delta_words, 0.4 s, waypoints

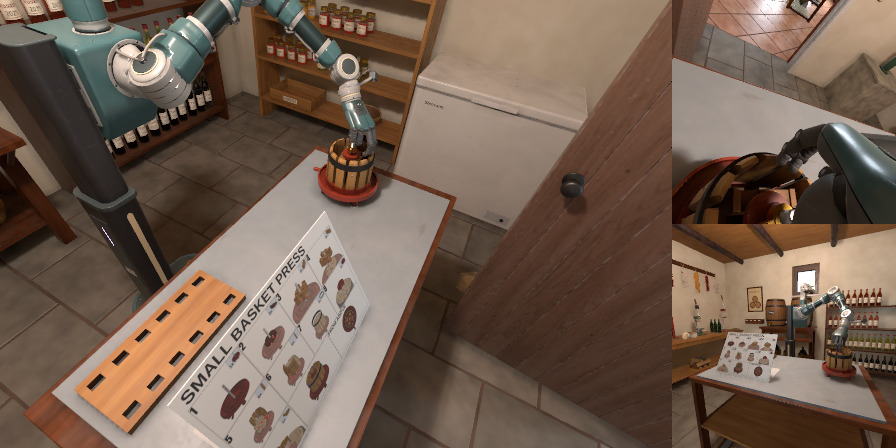R 124 553 873, 0 100 0, 56 0 -83, 59, tips 10 8 124, 24 82 125, 7 82 125, -10 40 66, -21 39 60. Base. Camera 1549, 6 72 69, 100 -8 0

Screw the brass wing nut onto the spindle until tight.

R left 2 away 2 ccw 2 close 7t505501500i499491500m499492500r500500500l500500500 B500500500
